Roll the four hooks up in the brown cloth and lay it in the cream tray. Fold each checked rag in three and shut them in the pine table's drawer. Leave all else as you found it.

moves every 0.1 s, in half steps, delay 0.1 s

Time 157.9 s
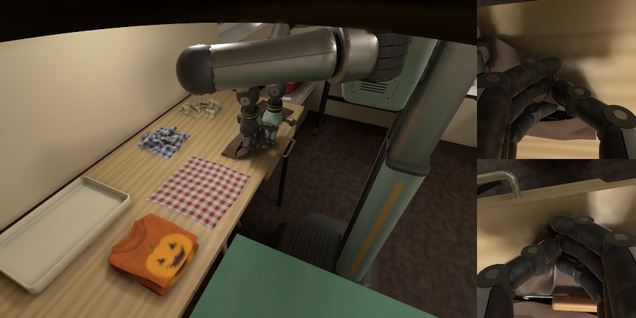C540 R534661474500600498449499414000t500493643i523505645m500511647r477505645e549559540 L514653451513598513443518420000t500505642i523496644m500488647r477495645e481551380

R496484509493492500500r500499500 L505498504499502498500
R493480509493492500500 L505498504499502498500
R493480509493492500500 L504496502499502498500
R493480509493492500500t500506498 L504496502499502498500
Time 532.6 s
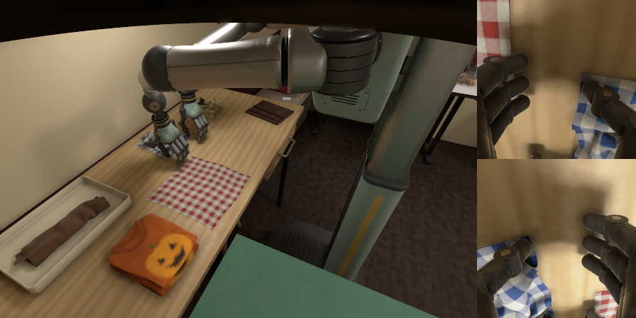C540 R453661484506599486590488459048t500466645i523532646m500532647r477532646e514552505 L438662447513599502411511544050t500534645i523466647m500466647r477466647e461554390

R508502507 L504504500498500498500t500502500
R513502513500500498500 L506502502
R515502519t500498501 L508502503498500498500
R519502521 L508502505
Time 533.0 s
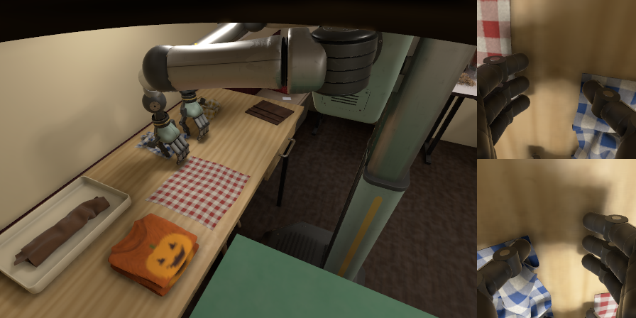C540 R454661486506599486590488459049t500466644i523532646m500532647r477532646e515552506 L438662447514599501411512544051t500535644i523466647m500466647r477466647e461554390

R522502525500500496500 L510502505498500498500
R524502527 L510502505
R524502527502502496500 L510502505498500496500
R524502529 L512502505
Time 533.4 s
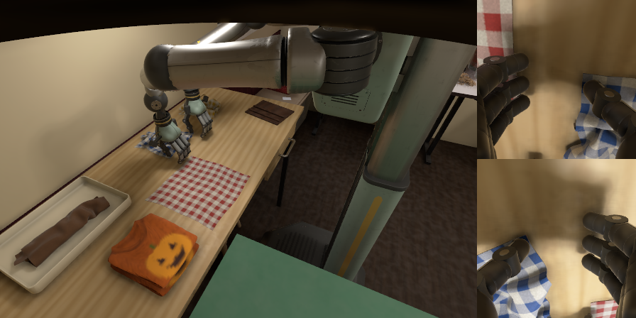C540 R458661491507599486590487459050t500465645i523532646m500532647r477532646e517551511 L439662448514599500411513543051t500535644i523466647m500466647r477466647e462554392

R526502528500500496500t500500501e503494512 L512502507498502498500
R526502530500500496500 L512502507
R526504528t500501500 L514502507498500498500t500500501
R528504526500500496500 L514502507
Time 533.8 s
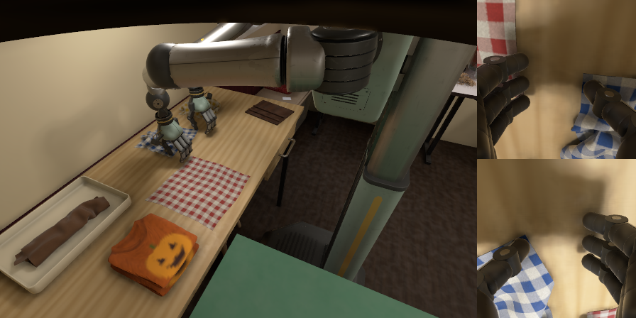C540 R462661497509599487590486458050t500465645i523532646m500532647r477532646e519548515 L441662450515599499411514544051t500535644i523466647m500466647r477466647e462554394

R528504526 L514502507498500496500
R528504524502500496500 L516502507
R530502524 L519502509
R531502522 L523504511498502498500t500500501
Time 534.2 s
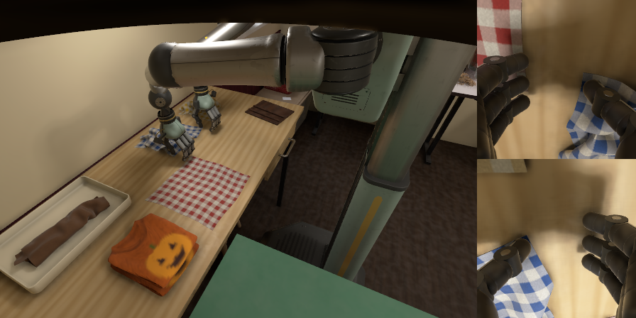C540 R467661502510599487590486459049t500466645i523532646m500532647r477532646e521547520 L443661452516599498411515543051t500535645i523466647m500466647r477466647e463554395

R531502522 L527504512
R533504522502502496500 L531504512498500500500
R535504518e517514521 L533504514
R537504518e524514527 L535504514498500498500
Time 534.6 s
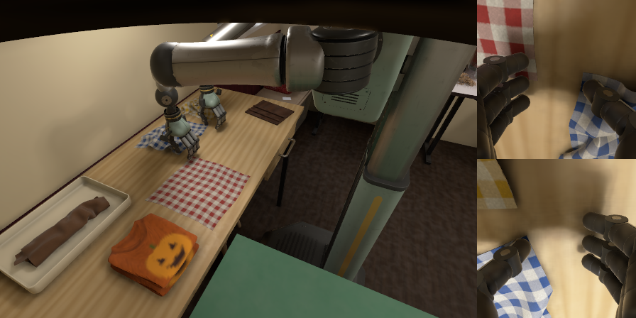C540 R473661507511599488590485458049t500466645i523532646m500532647r477532646e526546528 L449661455515599497411514543051t500535645i523466647m500466647r477466647e464555397

R539504518 L537504516
R539504518502500498500 L539504514
R539504516 L541504511498500498500t500499500
R541502511502500496500 L539504510e505500520
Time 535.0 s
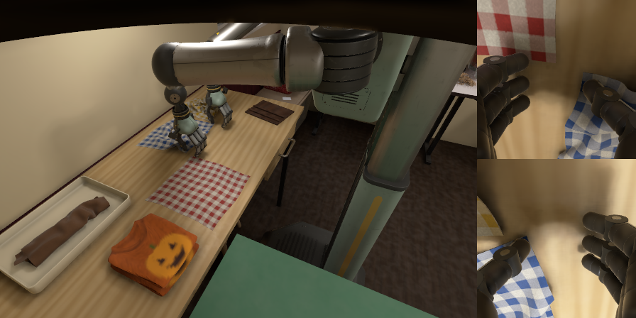C540 R479661510510599489590486458049t500465645i523532646m500532647r477532646e530546533 L455661458515599497411515543051t500535646i523466647m500466647r477466647e464555398

R541502507 L539504508498502498500e507500514
R540502505 L538504504
R540504503 L540504499498500498500
R542504499502500496500 L542504495t500500499
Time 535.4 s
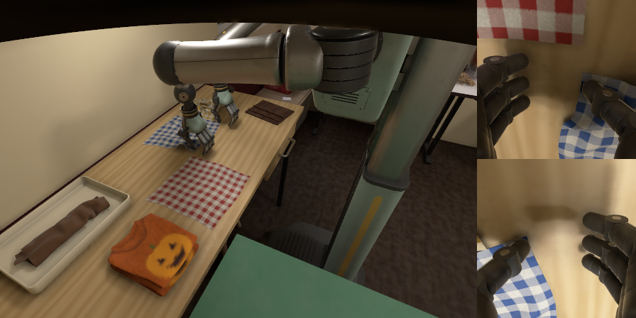C540 R488660511511599490590486458050t500465645i523532646m500532647r477532646e536544539 L463661460514599495411515543050t500534645i523466647m500466647r477466647e464555399

R546502495 L546504491498500498500
R550502493 L547504489
R552504493t500501500 L549502489498500498500
R554504493 L551502489
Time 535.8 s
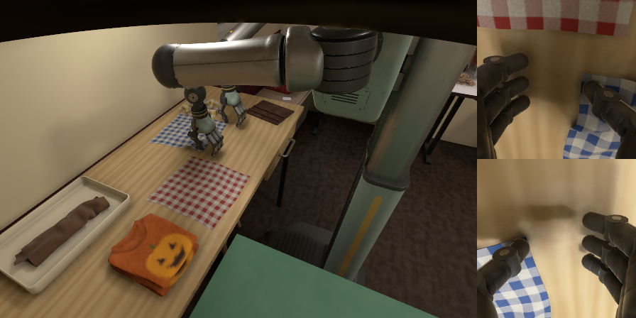C540 R496660511512599491590485458050t500465645i523532646m500532647r477532646e540544542 L471662458514599495411515543051t500535644i523466647m500466647r477466647e464556398

R556502490502500496500t500502500 L551502489
R552502491 L549502489t500500501
R546502491 L545502489
R544502491 L541502489
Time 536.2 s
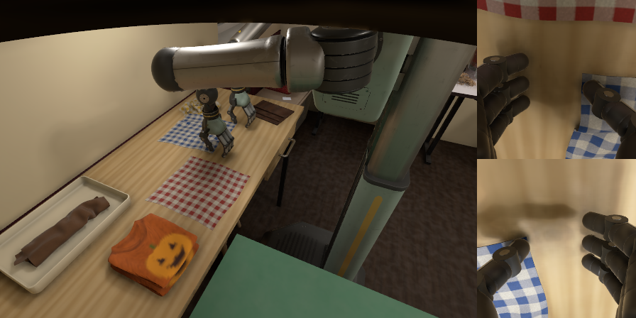C540 R506660509513599492590485458050t500465645i523532646m500532647r477532646e545544546 L481661456514599494411515543051t500535644i523466647m500466647r477466647e464557396

R540502491502500498500t500502500 L537504490498500498500
R534502492 L531504490
R520502495 L522504493
Rt500502500
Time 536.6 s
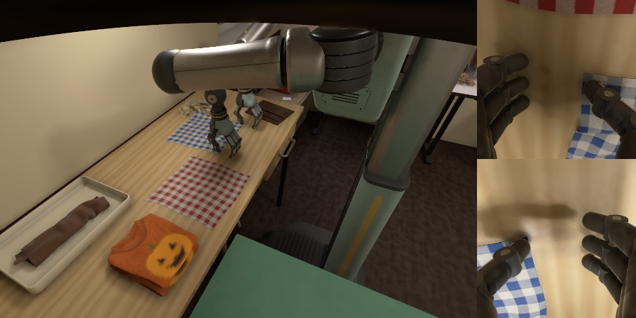C540 R513660508513599493589486458049t500465645i523532646m500532647r477532646e549544549 L488661455514599494411515543051t500535645i523466647m500466647r477466647e464558396

R504502498
hold
R506502498 L506504496t500499501
R516502493 L515504491
R527502488e512518507 L525504484
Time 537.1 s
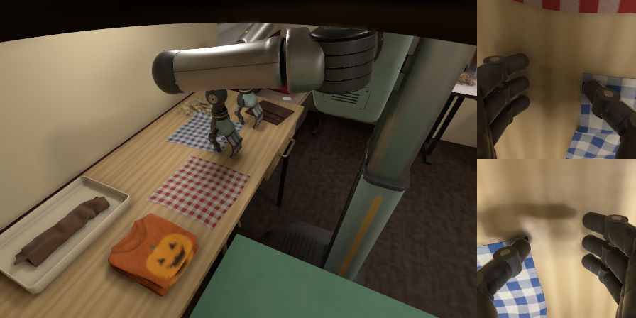C540 R514660508513599493589486458049t500466645i523532646m500532647r477532646e549544549 L489661455514599494411515543051t500535645i523466647m500466647r477466647e464558396

R537502484e517522509 L533504478t500498500e500506498
R541502483 L538504474498500498500e500504496
R543502481 L540504473
R545502479 L542504473
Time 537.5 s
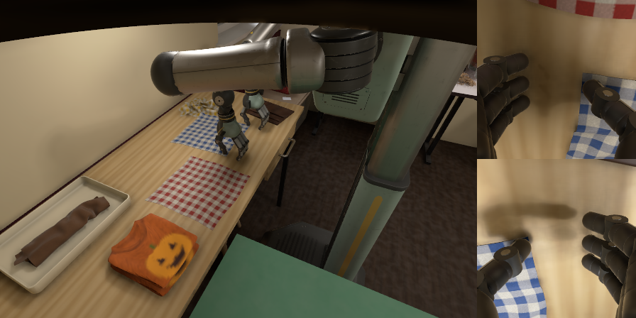C540 R522660504513599493589486458049t500466645i523532646m500532647r477532646e554546552 L496661451513599494411515543050t500535645i523466647m500466647r477466647e463559394

R547502479 L544504473
R547502479 L542504473
R545502479 L543504475
R543502479 L543504475
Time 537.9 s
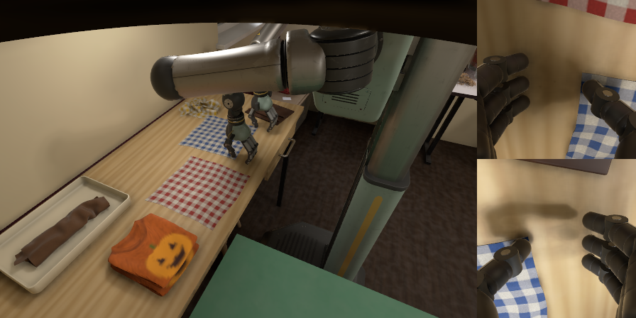C540 R531660500513599493589486458049t500466645i523532646m500532647r477532646e557548553 L505661446513599494411515543050t500534645i523466647m500466647r477466647e463561392

R545502479 L543504475
R547502477t500501500 L545504475
R547502477 L547504475e501496508
R547502479 L547504475e501484518
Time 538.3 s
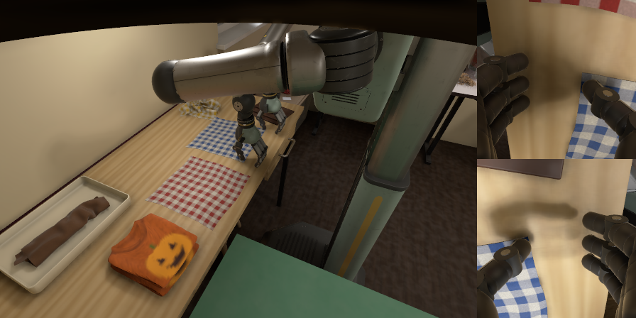C540 R538660496513599494589486458049t500466645i523532646m500532647r477532646e559549554 L513661442513599494411515543050t500534645i523466647m500466647r477466647e464563392

R547502479 L545504477e503496514
R545502479 L543504477e504508508
R541500477 L541504477
R539500480e514524503 L537504478t500500499
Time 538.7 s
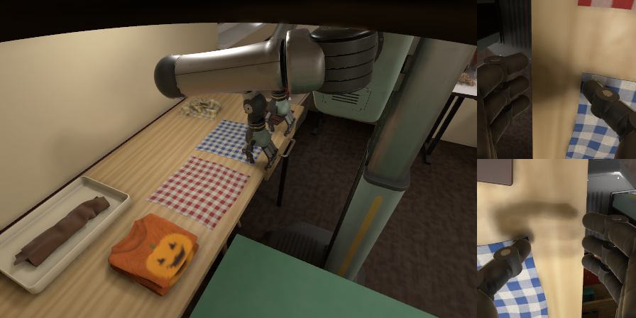C540 R548660492513599493589486458048t500466645i523532646m500532647r477532646e562551555 L522661437513599494411515543050t500534645i523466647m500466647r477466647e465562396

R533500484t500500501e514524501 L531504482t500500499
R527500486e508514501 L529504484t500501500
R515500491 Lt500500501
L508502494t500500501
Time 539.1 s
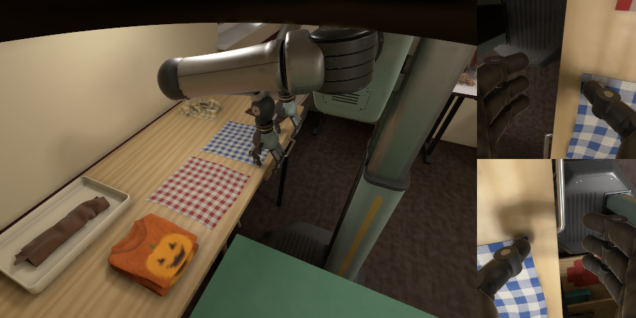C540 R553660490513599493589486458049t500465646i523532646m500532647r477532646e564554555 L527661435513599493411515543051t500535644i523466647m500466647r477466647e465563397

Rt500501499
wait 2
R502496498 L502498498
R502490498 L502492498
R500482498 L502486498
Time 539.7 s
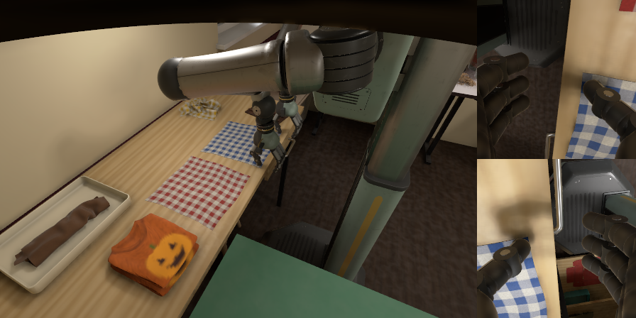C540 R554660489513599493589485458049t500466645i523532646m500532647r477532646e564555555 L527661435513599493411515543051t500535645i523466647m500466647r477466647e465563397

R500476498 L502478496500500500500
R504470498502500504500 L502468494502500506500e495462512
R506462500505500510500 L501460492505500510500e498442526
R506462502505500510500 L503458490505500510500e499448522
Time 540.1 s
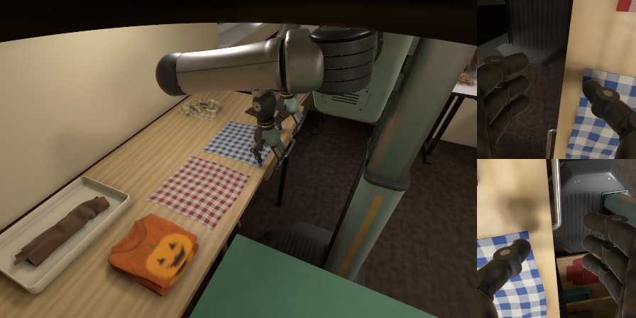C540 R554655490512599494589486458049t500466645i523532646m500532647r477532646e564552556 L528656434512599494411514543051t500535645i523466647m500466647r477466647e465559398

R506470498502500508500e522510507 L503460490504500508500e503450518
R504484494e544562505 L501464490504500508500e505442518
R504494500e542562501 L501476492e505456514
R502498502502502500500e514524499 L502492496
